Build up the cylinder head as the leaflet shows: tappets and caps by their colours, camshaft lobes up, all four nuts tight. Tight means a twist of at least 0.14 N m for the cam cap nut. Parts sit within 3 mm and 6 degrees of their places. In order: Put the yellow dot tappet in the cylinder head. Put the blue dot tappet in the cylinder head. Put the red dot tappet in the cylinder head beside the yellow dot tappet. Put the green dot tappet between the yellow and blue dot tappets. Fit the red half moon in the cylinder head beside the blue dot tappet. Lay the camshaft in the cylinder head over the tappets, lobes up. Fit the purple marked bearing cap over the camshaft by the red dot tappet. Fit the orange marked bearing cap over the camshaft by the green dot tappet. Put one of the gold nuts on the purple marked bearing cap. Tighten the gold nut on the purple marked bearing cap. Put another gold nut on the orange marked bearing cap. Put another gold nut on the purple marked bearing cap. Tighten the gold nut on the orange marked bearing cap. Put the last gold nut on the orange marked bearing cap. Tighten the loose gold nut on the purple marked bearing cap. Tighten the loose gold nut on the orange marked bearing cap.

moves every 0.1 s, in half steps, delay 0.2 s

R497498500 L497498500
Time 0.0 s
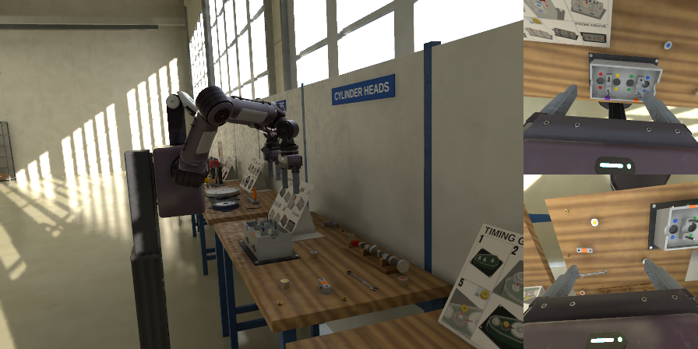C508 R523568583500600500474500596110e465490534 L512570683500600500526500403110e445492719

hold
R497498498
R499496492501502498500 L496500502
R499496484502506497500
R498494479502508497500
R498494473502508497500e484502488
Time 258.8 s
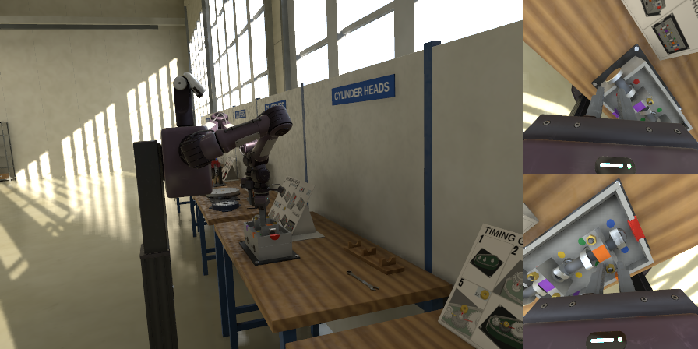C508 R496615647500600500503500400020e513503589 L485604700500600500586500449021e443501750

R498500499500396500500
R500500497502396501500e485474516
R500498497502396501500
R500498497500396500500
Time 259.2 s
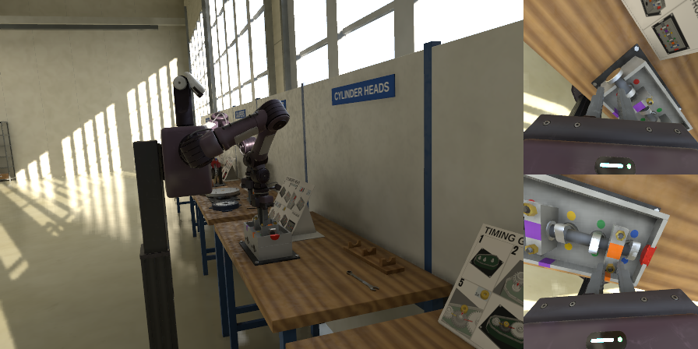C508 R495615647500600500566500425020e511499591 L485604700500600500586500449021e443501750

R497498498500396500500
R498498499500396500500e482474521
R500498497500396500500
R498498499500396500500e492490507
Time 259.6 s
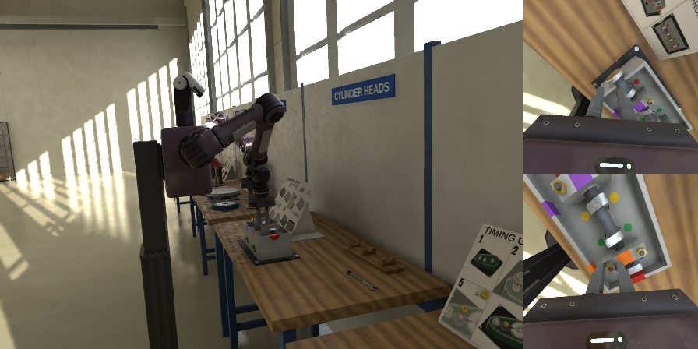C508 R496615647500600500600500495020e507493595 L485604700500600500586500449021e443501750

R497500498500396500500
R498500496500396500500e502502501
R500498497500394500500e505504496
R500498497500396500500e505506496
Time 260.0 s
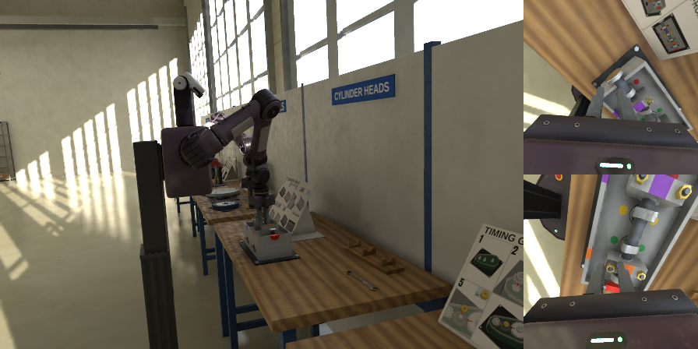C508 R496615646500600499573500568020e504489598 L485604700500600500586500449021e443501750

R500500497500402500480
R497500498500436500500
R497498498500474500500
hold
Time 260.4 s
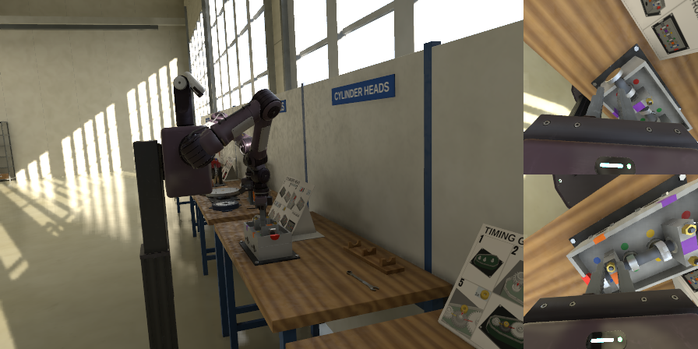C508 R496615646500600500505500600020e504488598 L485604700500600500586500449021e443500750

hold
R500500497500500500500
hold
hold
hold
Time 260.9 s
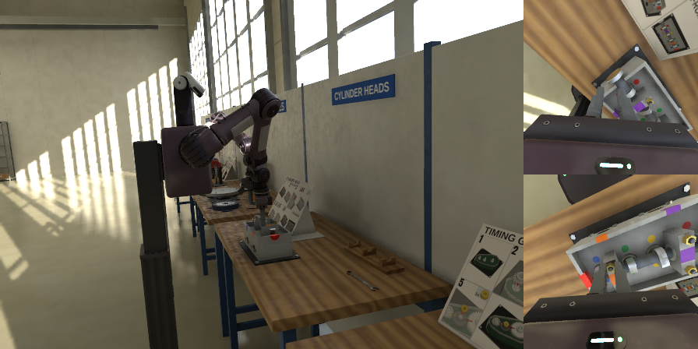C508 R495615647500600500501500600012e504488598 L485604700500600500586500449021e443500750

R500500497500546500500
R500500497500590500500
R500500497500604500500
R500500497500604500500
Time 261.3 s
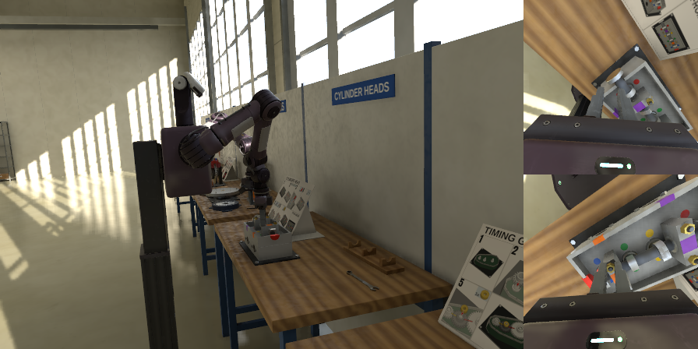C508 R495615647500600500525500597012e505489597 L485604700500600500586500449021e443501750

R500500497500604500500
R500500497501606498500e515526484
R500500497501606498500
R500500497501604498500
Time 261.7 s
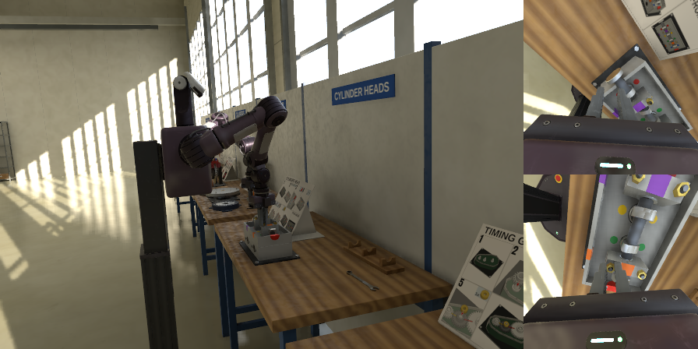C508 R495615647500600500592500540012e510497592 L485604700500600500586500449021e443501750

R500500497500604500500
R500500497500606500500e510526490
R500500497501606498500
R501500498501604498500
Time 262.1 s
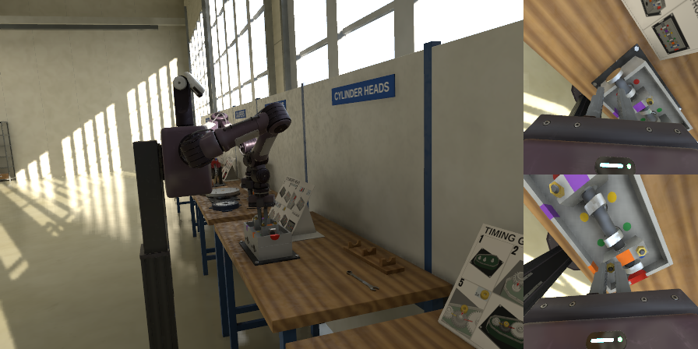C508 R495615647499600500592500462012e513503589 L485604700500600500586500449021e443501750

R501500498500604500500
R502500497500606500500e507524490
R502500497501606498500
R502500497501604498500
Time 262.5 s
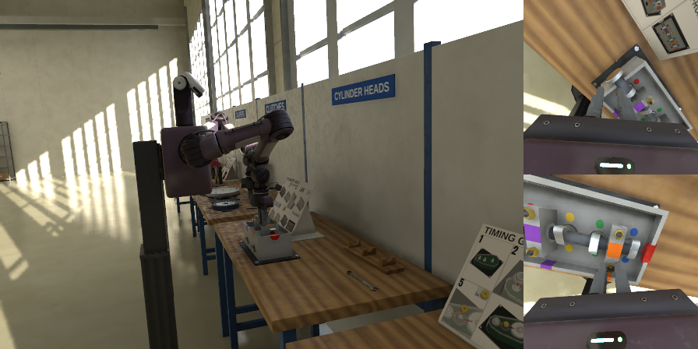C508 R495615647499600500537500407012e515509586 L485604700500600500586500449021e443500750

R501500496500604500500
R501500496500606500500e502520497
R501500496498606499500
R501500496498604499500
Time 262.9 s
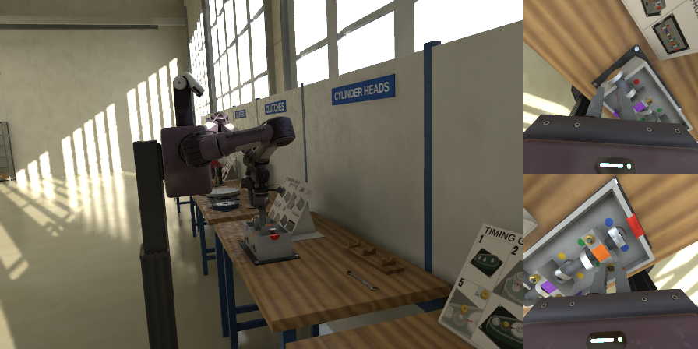C508 R495615647499600500458500409012e516514583 L485604700500600500586500449021e443501750

R501500496500604500500
R501500496500606500500e500500500
R501500496500606500500
R501500496498604499500e500508503
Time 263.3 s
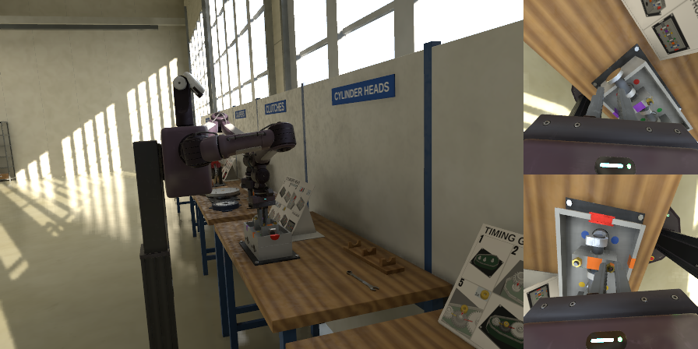C508 R495615647499600500406500467012e517518582 L485604700500600500586500449021e443501750

R501500496498604499500e500494503
R501500496500598500510e498492506
R499500494500560500508
R499500494498520499500
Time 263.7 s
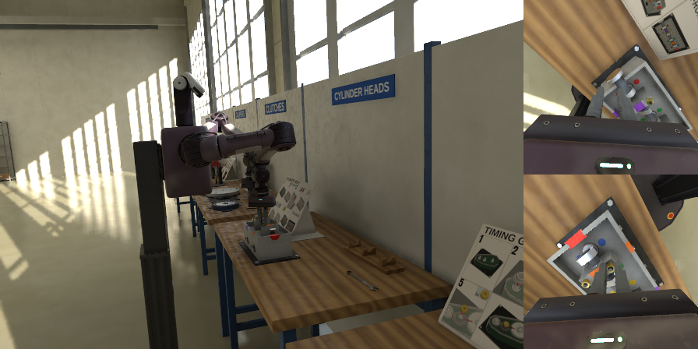C508 R495615647499600500410500543012e517518582 L485604700500600500586500449021e443501750

hold
R498498499500492500500
R497498498500454500500
R497498498500416500500
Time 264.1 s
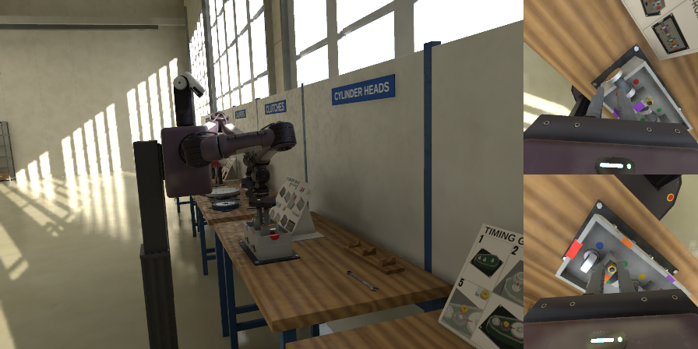C508 R496616646500600499414500551020e517518583 L486604700500600500586500449021e443501750

R497498500500398500500e497474508
R497498500502396501500
R498498499500396500500
R498500496500396500500e494474511
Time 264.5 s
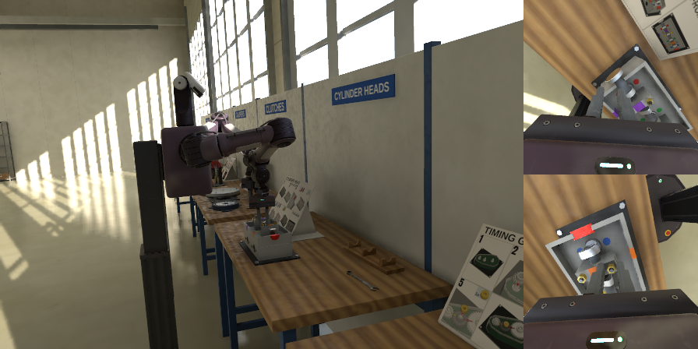C508 R496615647500600500402500481020e516513584 L485604700500600500586500449021e443501750

R498500499500396500500
R498498499501396498500
R498498499500394500500e493474510
R500498497500394500500
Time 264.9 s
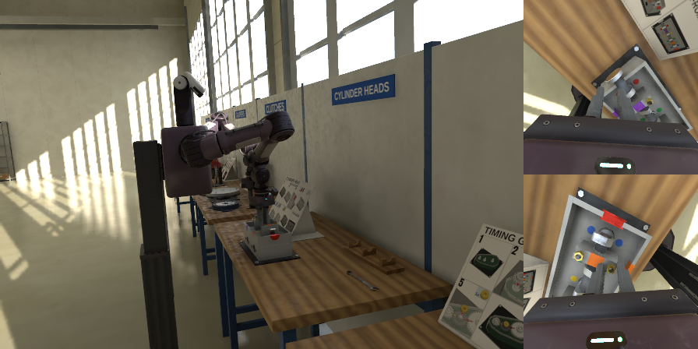C508 R496615647500600500437500422020e515509586 L485604700500600500586500449021e443500750

R500498497500396500500e490472513
R497500498500396500500
R497500498500396500500
R500498497500396500500e486472515
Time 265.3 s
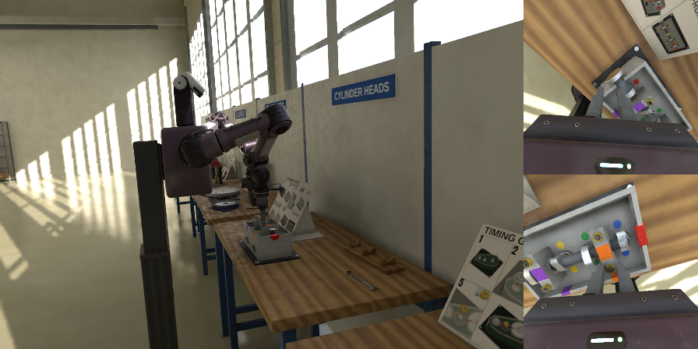C508 R496615647500600500513500401020e513503589 L485604700500600500586500449021e443500750

R500498497500396500500
R497498498500396500500
R498498499500396500500e484474518
R500498497500396500500
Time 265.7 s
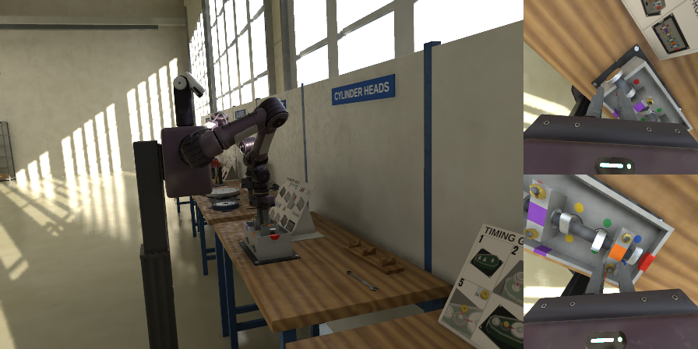C508 R495615646500600500586500448020e509496593 L485604700500600500586500449021e443501750

R497500498500396500500
R498500499500396500500e482474521
R500498497500396500500e488484513
R498498496499396502500e496494505
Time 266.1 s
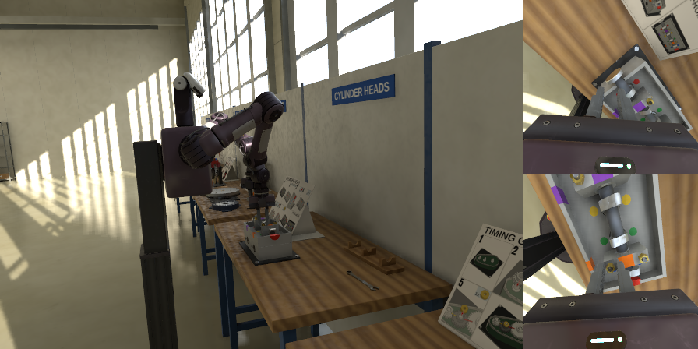C508 R495615647500600500599500516020e506491596 L485604700500600500586500449021e443501750

R498500496499396502500e505506496
R500500497500396500500
R500500497500396500500e501502498
R498498499500402500480
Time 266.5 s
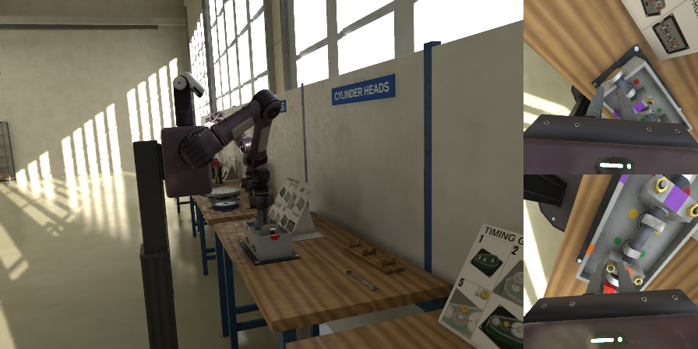C508 R496615646500600500549500587020e504489598 L485604700500600500586500449021e443501750

R498498499500436500500
R497498498500474500500
hold
R500500497500498500500
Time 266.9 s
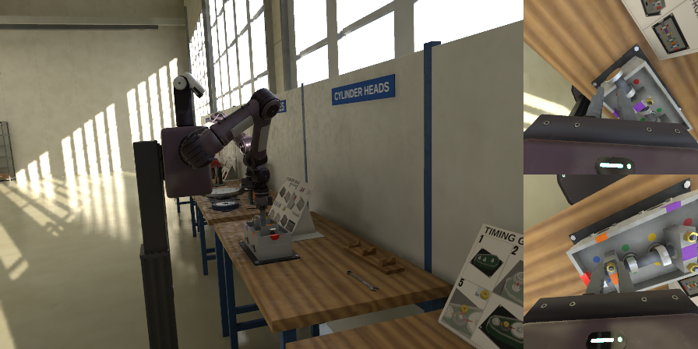C508 R496615647500600500502500600020e503488599 L485604700500600500586500449021e443501750

hold
hold
hold
hold
R500500497500544500500
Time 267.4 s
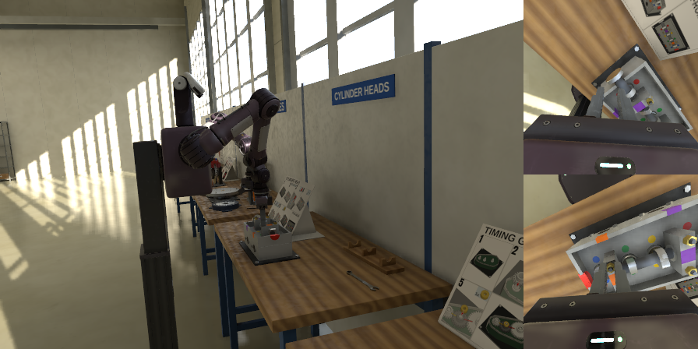C508 R495615647500600500501500600012e503488599 L485604700500600500586500449021e443501750

R500500497500588500500
R500500497500602500500
R500500497501600498500
R500500497501600498500
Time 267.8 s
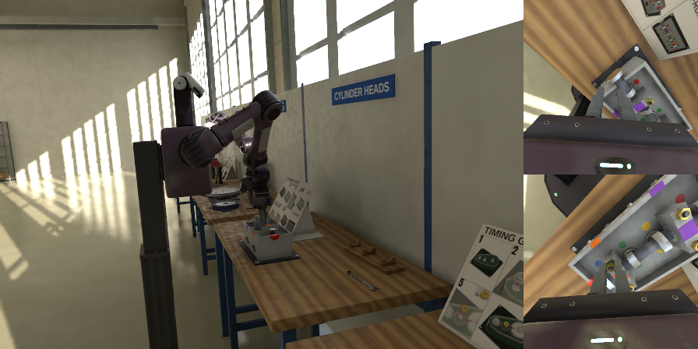C508 R495615647500600500542501591012e506490597 L485604700500600500586500449021e443501750

R500500497500602500500
R500500497500602500500
R500500497501600498500e514524485
R500500497501600498500
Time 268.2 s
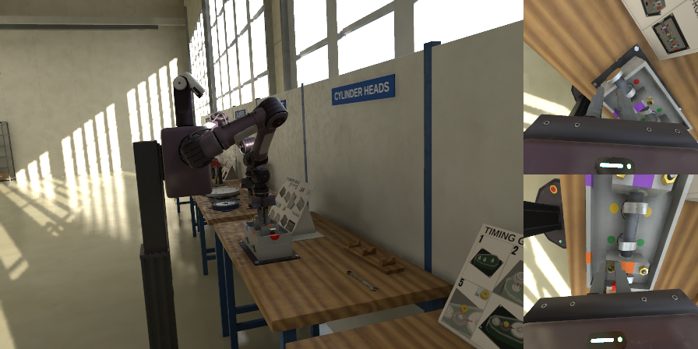C508 R495615647500600499594501535012e510497592 L485604700500600500586500449021e443501750

R500500497501602498500
R500500497500602500500
R500500497500600500500e508524489
R501500498501602498500
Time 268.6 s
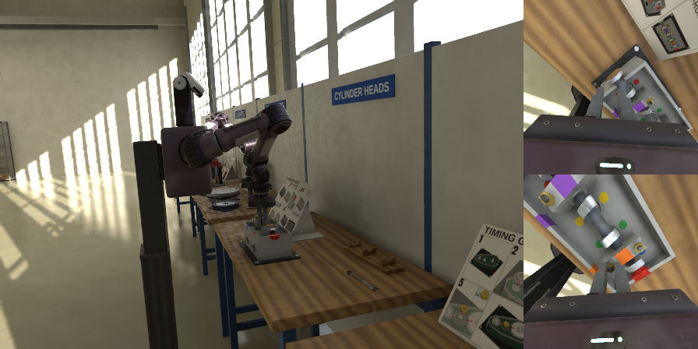C508 R495615647500600500587500451012e513504588 L485604700500600500586500449021e443501750

R501500498501602498500
R502500497501600498500
R502500497500600500500e506522492
R501500496500602500500
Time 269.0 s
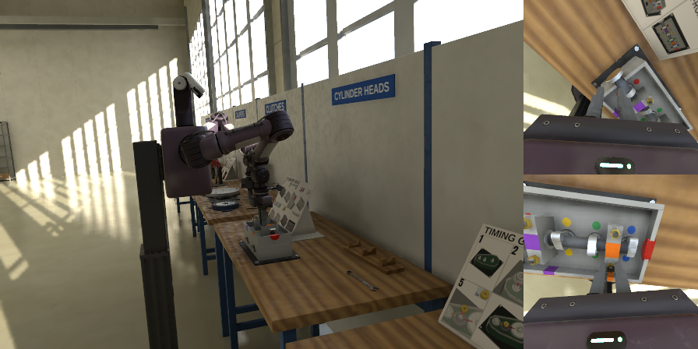C508 R495615647500600500537500407012e515509586 L485604700500600500586500449021e443501750

R501500496501602498500
R501500496500602500500
R501500496500600500500e502520497
R501500496498600499500
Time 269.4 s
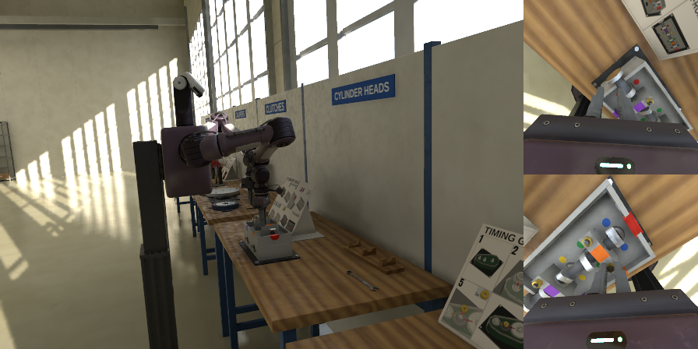C508 R495615647500600500461500408012e516514583 L485604700500600500586500449021e443501750

R501500496498602499500
R501500496500602500500e499498502
R501500496500600500500
R501500496498600499500e500502503
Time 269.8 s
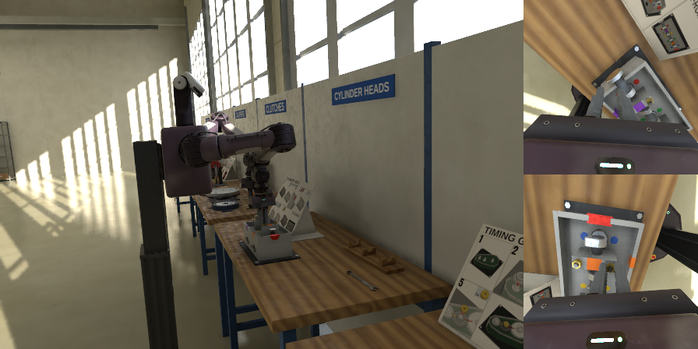C508 R495616647500600500404500470012e517518582 L485604700500600500586500449021e443501750

R501500496498596499500e498488509
R501500496500560500500
hold
hold
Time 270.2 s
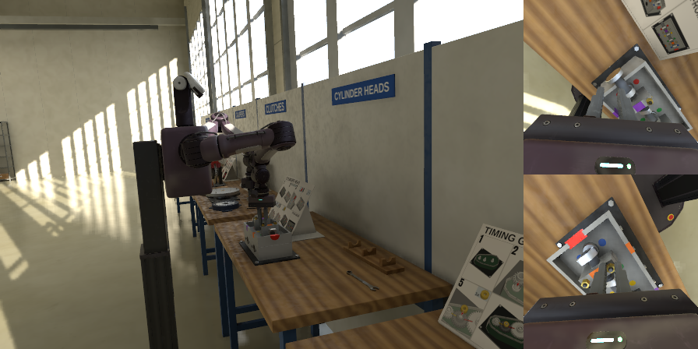C508 R495616647499600500405500532013e517517583 L485604700500600500586500449021e443501750

hold
R500500497500500500500
hold
hold
hold
R500500497500500500510
R500500497500500500509
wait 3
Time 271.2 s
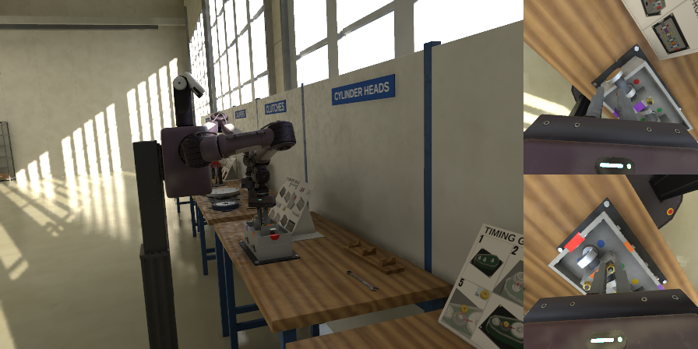C508 R495616647499600500406499533013e517517583 L485604700500600500586500449021e443501750

hold
R497492498 L497492498
R497476498501500498500 L497474498
R496462495e494460495 L497452498
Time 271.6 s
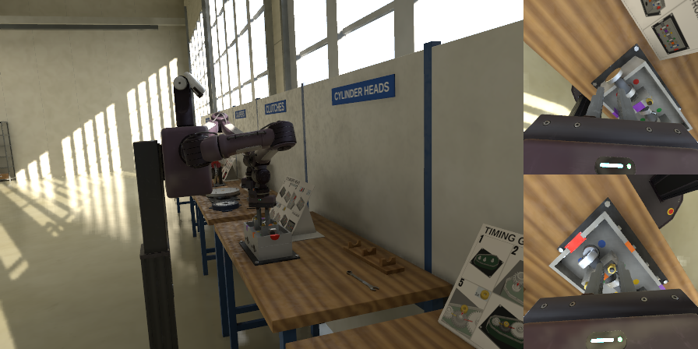C508 R496615646499600500406499533022e517517582 L485603700500600500586500449021e443501750

R493450482e488446489 L497434498
R489442472e488452469 L498424499
R486436459e484448455 L500424497
R486438452500500500528e478442453 L500434497
